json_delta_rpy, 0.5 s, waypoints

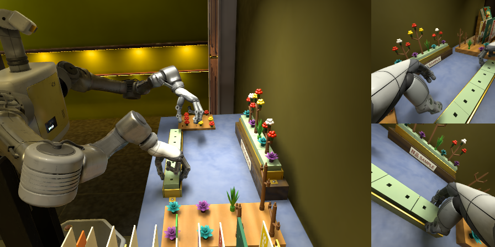R 570 -161 38, 1 0 -100, 100 -2 1, 46, tips 13 18 134, 25 81 135, 7 81 135, -11 46 60. L 630 140 111, -9 -41 -91, -92 39 -9, 62, tips 12 -12 134, 25 -89 136, 7 -90 135, -11 -44 71. Base. Camera 640 -918 586, -2 91 -42, 100 0 -5

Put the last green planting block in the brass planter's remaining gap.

{"right": {"position": {"x": 0.1, "y": 0.1, "z": -0.5}, "rotation": {"roll": 0.0, "pitch": -0.1, "yaw": -0.1}, "grip": 0.55, "thumb": {"thumb_x": -0.8, "thumb_y": -6.5, "thumb_z": 0.1}, "index": {"index_x": 0.3, "index_y": 7.0, "index_z": 0.2}, "middle": {"middle_x": 0.1, "middle_y": 7.1, "middle_z": 0.2}, "ring": {"ring_x": 0.0, "ring_y": -0.9, "ring_z": 0.6}}, "left": {"position": {"x": 0.1, "y": 0.8, "z": 0.0}, "rotation": {"roll": -0.1, "pitch": 0.0, "yaw": 0.0}, "grip": 0.61, "thumb": {"thumb_x": 0.3, "thumb_y": -0.1, "thumb_z": 0.0}, "index": {"index_x": 0.9, "index_y": -0.2, "index_z": 0.0}, "middle": {"middle_x": 0.0, "middle_y": 0.3, "middle_z": 0.9}, "ring": {"ring_x": 0.0, "ring_y": -0.2, "ring_z": -0.2}}, "base": {"forward": -0.7, "left": 0.1, "turn_left": 0.0}}
